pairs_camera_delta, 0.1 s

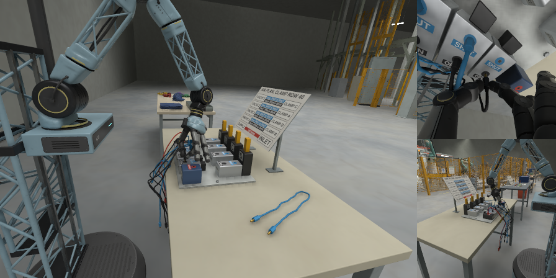R -104 66 876, -26 96 -7, 77 16 -62, 5, tips 0 -16 175, 30 108 170, 0 13 178, -30 99 175. Base. Camera 1309, 5 -94 -32

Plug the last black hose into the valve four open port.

position x=+0 y=+3 z=+1 rotation rx=-0.2 ry=+0.1 rz=-0.1 grip=-5 thumb thumb_x=+0 thumb_y=+30 thumb_z=-17 index index_x=+0 index_y=+0 index_z=+0 middle middle_x=+0 middle_y=-46 middle_z=-31 ring ring_x=+0 ring_y=+1 ring_z=+0 | base forward=+0 left=+0 turn_left=+0.0
